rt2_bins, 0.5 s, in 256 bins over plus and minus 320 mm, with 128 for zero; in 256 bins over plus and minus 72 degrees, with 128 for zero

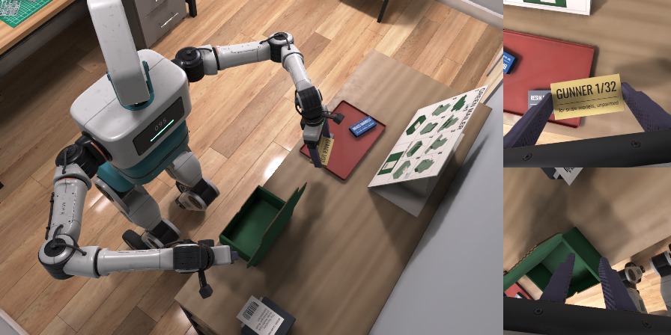R 530 -158 140, 7 42 -90, -73 -60 -34, 40. L 541 335 113, 29 11 -95, 33 -94 0, 109. Base. Camera 795 -418 1348, -28 39 -88, 79 62 2

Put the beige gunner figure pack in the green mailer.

0 128 128 128 128 128 128 175 117 75 130 128 128 115 44 128 128 128
